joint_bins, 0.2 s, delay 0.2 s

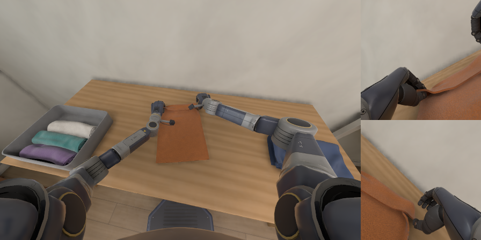R joints 30 69 -100 67 16 -35 74, 697 -125 850, 35 5 -93, 93 10 36, 36, tips 15 22 125, 21 72 125, 4 72 126, -13 73 122, -28 75 109. L joints 33 40 -83 66 -56 -32 109, 688 114 834, 70 -10 -71, -71 -2 -70, 0, tips 16 -39 125, 22 -50 126, 4 -51 127, -13 -47 122, -27 -49 109. Torso joints 571. Base. Head 0 52. Camera 110 0 1425, 62 0 -79, 0 -100 0

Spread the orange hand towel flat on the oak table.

135 99 146 121 59 146 153 96 128 128 128 128 128 128 128 128 128 128 128 128 128 128 128 128 128 128 128 128 128 128 0 128 128 128 128 128 128 128 128 128 128 128 128 128 128 128 128 128 128 128 128 128
